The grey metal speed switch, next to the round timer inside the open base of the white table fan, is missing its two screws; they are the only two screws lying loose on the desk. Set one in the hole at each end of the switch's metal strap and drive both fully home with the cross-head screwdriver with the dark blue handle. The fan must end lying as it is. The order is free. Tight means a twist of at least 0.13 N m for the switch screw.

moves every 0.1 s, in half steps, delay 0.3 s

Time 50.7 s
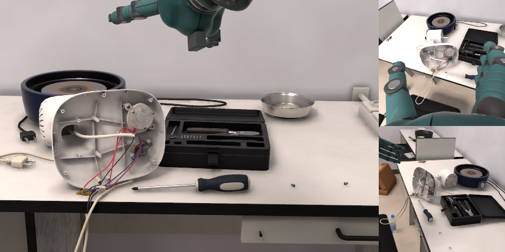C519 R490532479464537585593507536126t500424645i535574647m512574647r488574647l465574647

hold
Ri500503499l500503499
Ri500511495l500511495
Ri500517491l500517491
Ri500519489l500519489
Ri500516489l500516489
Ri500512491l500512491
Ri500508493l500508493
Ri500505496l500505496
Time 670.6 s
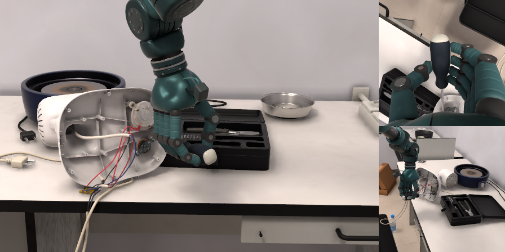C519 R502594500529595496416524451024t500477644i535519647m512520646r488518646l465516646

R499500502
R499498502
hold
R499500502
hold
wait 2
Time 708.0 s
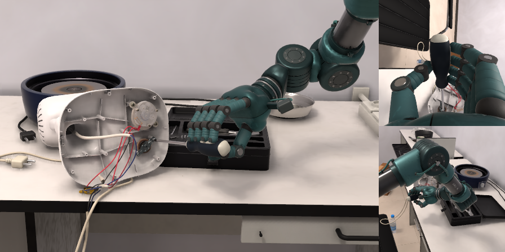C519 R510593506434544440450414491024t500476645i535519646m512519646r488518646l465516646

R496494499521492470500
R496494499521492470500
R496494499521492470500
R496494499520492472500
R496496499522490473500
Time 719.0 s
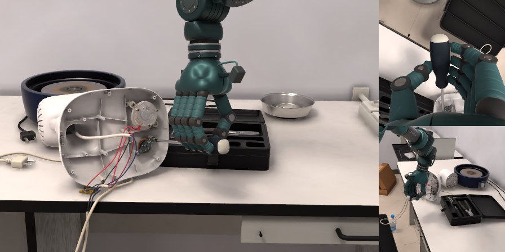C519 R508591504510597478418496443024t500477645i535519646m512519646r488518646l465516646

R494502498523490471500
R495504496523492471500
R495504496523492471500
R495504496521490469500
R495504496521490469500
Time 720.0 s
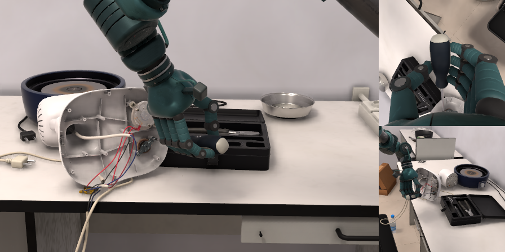C519 R506591503555582515438552441024t500477645i535519646m512519646r488518646l465516646

hold
hold
R499500502
hold
R499500502
R499500502
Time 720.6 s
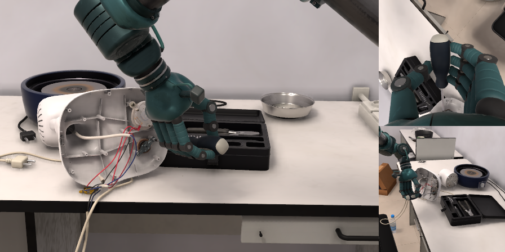C519 R506592503556581516439553441024t500477645i535519646m512519646r488518646l465516646

R499500504
hold
hold
hold
hold
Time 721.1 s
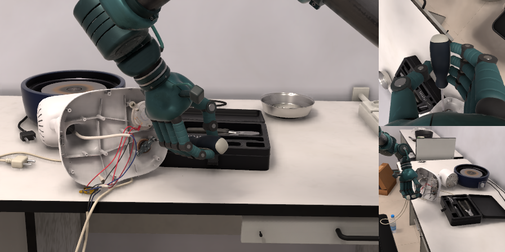C519 R506592504556581516439553441024t500477645i535519646m512519646r488518646l465516646

R499500502
hold
R499500502
R499500502499502504500
R499500502495502509500
R499498504492504512500
R499498504490504514500
R501498504490504514500
R501496504489504516500
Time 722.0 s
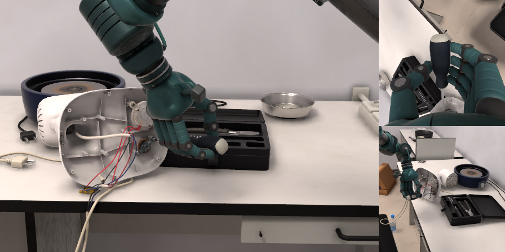C519 R506592504552584513436549441024t500477645i535519646m512519646r488518646l465516646

R501498504486506519500
R501498504486506521500i500489497m500486495
R501496504486506521500
R501498504486506521500
R501498504485506523500
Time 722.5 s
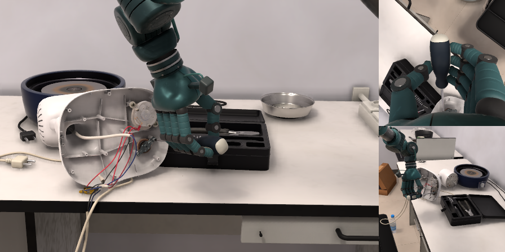C519 R506592505540592502427533440024t500477645i535519646m512519646r488518646l465516646

R503498505485506523500
R503498505483506522500
R501498504484506520500
R501498504486506521500
R503498505485506523500
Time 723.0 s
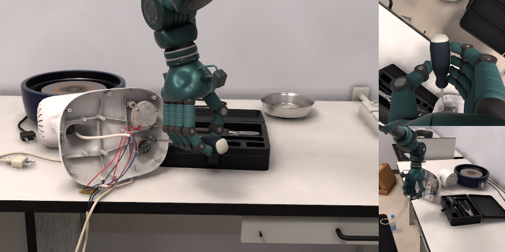C519 R507591505523597488420512441024t500477645i535519647m512519646r488518646l465516646

R503500505485506523500
R503500505486506521500
R503500505484506520500
R503498505483506522500
R503498505485506523500
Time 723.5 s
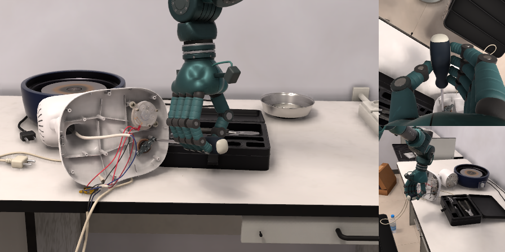C519 R507591505505597475417491445024t500477645i535519647m512519646r488518646l465516646

R503500505485506523500
R501502502486506521500
R501502504486508521500i500488496
R503500505483506522500
R503500505483506522500
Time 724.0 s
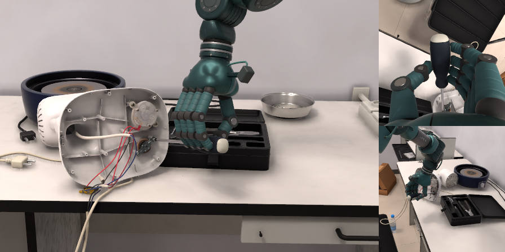C519 R508591506487592464418469451024t500477645i535519647m512519646r488518646l465516646

R503502505485506523500
R501502502486506521500
R503502503486506521500
R503502505485506523500
R501502504483506522500
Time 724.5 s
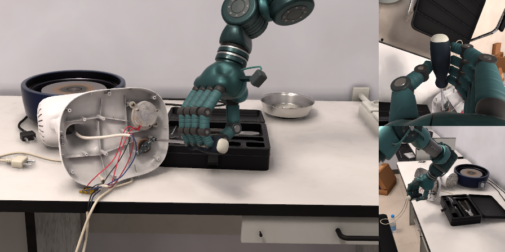C519 R508592506468582453424448462024t500477645i535519647m512519646r488518646l465516646

R501502502484506520500
R501504502486506521500
R501502502486506521500
R503504505485506523500
R501504502485506523500
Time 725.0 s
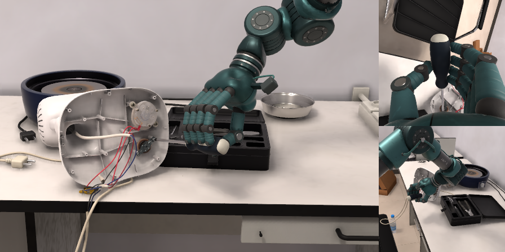C519 R508592506453570446432432472024t500477645i535519647m512519646r488518646l465516646

R501504502484508520500
R499502502484506520500
R501502502486506521500
R501504502486506521500
R501502502490504514500
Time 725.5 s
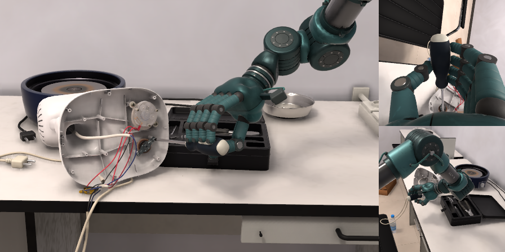C519 R509592506438551440445417486024t500477645i535519647m512519646r488518646l465516646

hold
R498500501
hold
hold
hold
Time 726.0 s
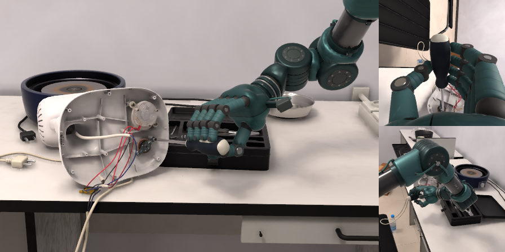C519 R509593507433543439451413492024t500477645i535519647m512519646r488518646l465516646

R500500500
R501498496
R501498496
R501498496501500498500
R499498498509496490500
R497496497516494480500
R497494497520492472500
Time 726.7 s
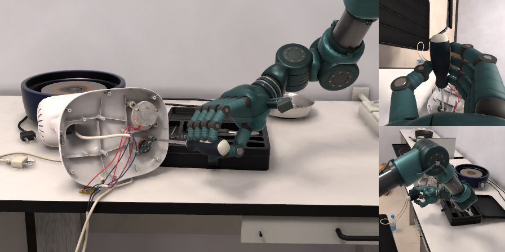C519 R509593506433543439451413492024t500476645i535519647m512519646r488518646l465516646

R498494499521492470500
R496494499521492470500
R496494499521492470500
R496494499522492473500
R494496498523490471500
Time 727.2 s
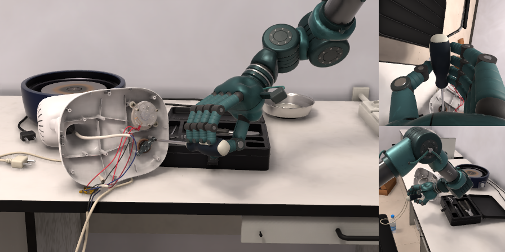C519 R509592506447564444436427477024t500477645i535519647m512519646r488518646l465516646

R495496496521490470500
R495496496521492470500
R497496497521492470500
R495496496523492471500
R494496498522492473500
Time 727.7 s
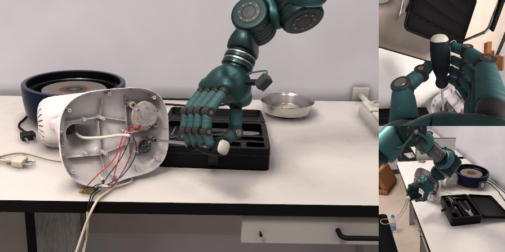C519 R508592505471584454423451460024t500477645i535519647m512519646r488518646l465516646

R494498498522490473500
R495498496521490470500
R493498496521492470500i500487495
R493498496523492471500
R495500496523492471500
